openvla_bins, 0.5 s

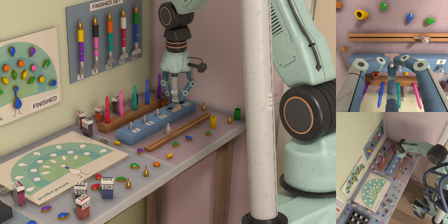R 25 -41 1628, 1 90 44, -93 17 -32, 7, tips 0 -12 146, 10 6 146, -9 5 146. Camera 733, 2 -91 -41

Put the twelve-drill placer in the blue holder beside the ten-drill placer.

113 118 174 135 130 123 0 128 128 128 128 128 128 128 128 128
